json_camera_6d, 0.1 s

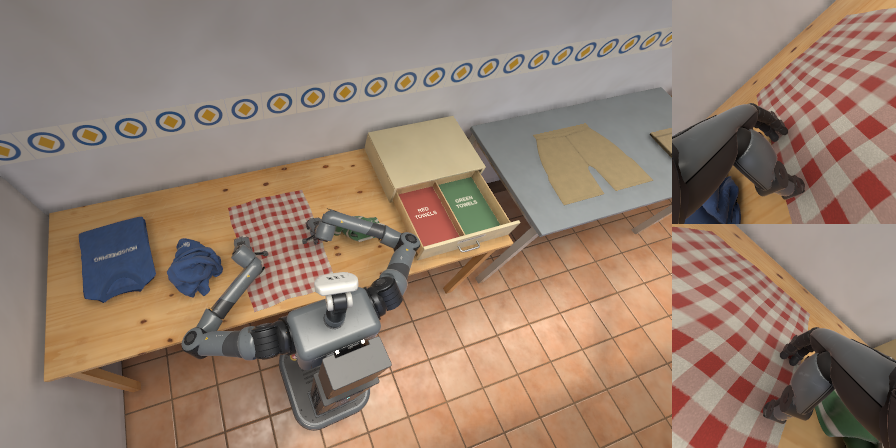R -108 49 1755, -8 51 86, -32 -83 46, 70, tips 17 3 123, 27 90 125, 6 90 125, -16 90 121. L -398 128 1679, -8 49 87, 32 84 -45, 70, tips 17 -4 123, 27 -90 125, 6 -91 125, -16 -90 121. Base. Camera 2379, 8 -49 -87
{"right": {"position": [-0.108, 0.049, 1.755], "rotation": [-0.946, 0.235, -0.224, -0.315, -0.829, 0.461], "gripper": 0.070, "thumb": [0.017, 0.003, 0.123], "index": [0.027, 0.090, 0.125], "middle": [0.006, 0.090, 0.125], "ring": [-0.016, 0.090, 0.121]}, "left": {"position": [-0.398, 0.128, 1.679], "rotation": [0.945, -0.237, 0.224, 0.315, 0.838, -0.445], "gripper": 0.070, "thumb": [0.017, -0.004, 0.123], "index": [0.027, -0.090, 0.125], "middle": [0.006, -0.091, 0.125], "ring": [-0.016, -0.090, 0.121]}, "base": [0.000, 0.000, 0.000]}

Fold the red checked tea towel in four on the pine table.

{"right": {"position": [-0.108, 0.051, 1.758], "rotation": [-0.946, 0.235, -0.224, -0.315, -0.830, 0.461], "gripper": 0.070, "thumb": [0.017, 0.003, 0.123], "index": [0.027, 0.089, 0.125], "middle": [0.006, 0.091, 0.125], "ring": [-0.017, 0.090, 0.121]}, "left": {"position": [-0.398, 0.129, 1.682], "rotation": [0.945, -0.237, 0.224, 0.316, 0.838, -0.445], "gripper": 0.070, "thumb": [0.017, -0.004, 0.123], "index": [0.027, -0.089, 0.125], "middle": [0.006, -0.091, 0.125], "ring": [-0.017, -0.090, 0.121]}, "base": [0.000, 0.000, 0.000]}
